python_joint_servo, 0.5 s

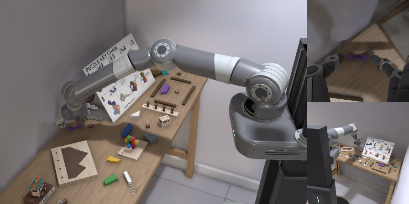R joints 30 84 49 52 111 -69 17, 829 -238 43, 21 -40 -89, -88 -47 0, 68, tips 0 -47 176, 30 122 159, 0 44 178, -30 124 157. Torso joints 871. Base. Camera 408 1078 1164, 3 -80 -60, -100 -4 0
arm.servo_j([0.520, 1.471, 0.847, 0.903, 1.944, -1.201, 0.304])
arm.gripper.move(0.068)
arm.move_thumb(0.000, -0.047, 0.176)
arm.move_index(0.030, 0.122, 0.159)
arm.move_middle(0.000, 0.044, 0.178)
arm.move_ring(-0.030, 0.124, 0.157)
torso.move(0.871)
base.move(0.000, 0.000, 0.000)

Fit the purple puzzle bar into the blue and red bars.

arm.servo_j([0.514, 1.497, 0.834, 0.888, 1.929, -1.178, 0.305])
arm.move_index(0.030, 0.126, 0.156)
arm.move_middle(0.000, 0.045, 0.178)
arm.move_ring(-0.030, 0.124, 0.158)
base.move(0.000, 0.000, -0.001)
